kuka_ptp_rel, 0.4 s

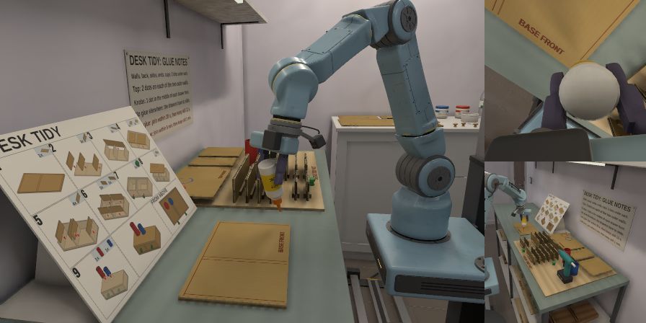R joints -19 16 24 104 -22 57 -21, 439 308 987, 15 17 -97, 78 -63 1, 37. Torso joints 404. Base. Camera 381 976 1205, 18 -95 -26, -98 -18 -3

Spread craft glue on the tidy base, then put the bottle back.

PTP_REL {A1 3.36, A2 -3.86, A3 0.32, A4 9.64, A5 9.07, A6 -19.75, A7 5.02}
GRIP(33.2)
